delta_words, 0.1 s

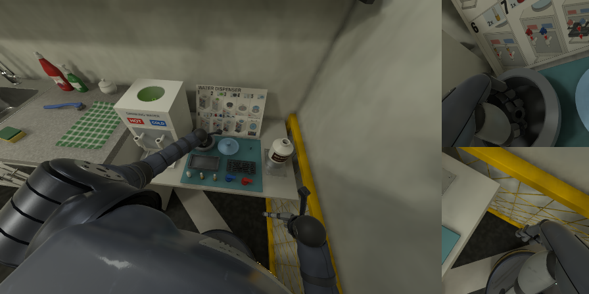R 222 642 122, -49 81 32, 85 53 -4, 96, tips 15 -12 123, 21 106 124, 4 106 125, -13 107 122, -28 104 102. L -106 737 564, 4 100 0, 27 -1 -96, 19, tips 15 -31 124, 24 -65 125, 6 -65 124, -10 -40 64, -21 -39 59. Base. Head 28 54. Camera 763, 0 81 59, 100 0 0

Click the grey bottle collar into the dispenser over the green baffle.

R right 0 L left 1 up 7 close 16t502483494i499510497m500508497r500500497l501500497 B500500500 E500500
